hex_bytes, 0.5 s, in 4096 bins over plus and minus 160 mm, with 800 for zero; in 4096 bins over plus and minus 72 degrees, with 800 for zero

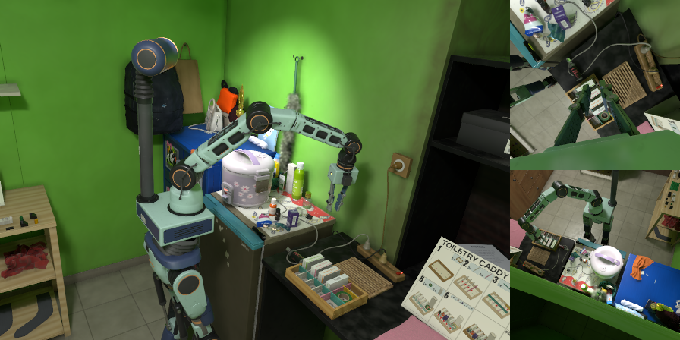R 372 686 1360, -4 99 14, 97 1 24, 23. Base. Camera 920, 3 38 93, 100 -8 0

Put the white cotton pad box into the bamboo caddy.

DE98868F07FC88C770BF9800800800
